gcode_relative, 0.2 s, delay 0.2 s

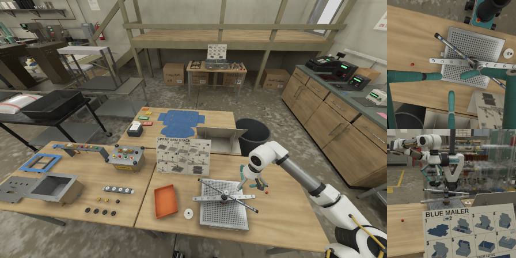R 520 -242 234, 0 -1 -100, 28 96 -1, 46, tips 0 -29 168, 25 14 169, -26 15 170. Base. Camera 171 1 981, 72 10 -68, 13 -99 -1

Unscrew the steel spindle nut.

G91 G1 X-7.5 Y22.3 Z-24.2 A0.0 B0.0 C-0.6 S43.1
